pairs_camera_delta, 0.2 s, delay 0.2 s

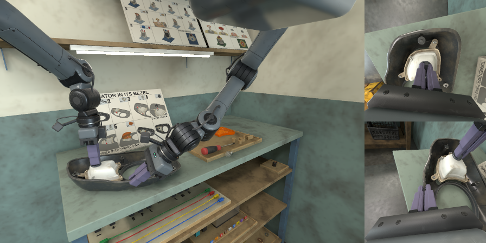R -145 178 575, -75 64 17, -35 -59 73, 6. L -296 130 639, 3 96 26, -25 -25 94, 8. Base. Camera 1217, -2 -96 -26

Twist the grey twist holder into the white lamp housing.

R: position x=+0 y=+1 z=+1 rotation rx=+0.6 ry=-0.1 rz=+0.0 grip=-6 | L: position x=+1 y=+2 z=+0 rotation rx=+0.4 ry=+21.4 rz=+5.9 grip=-8
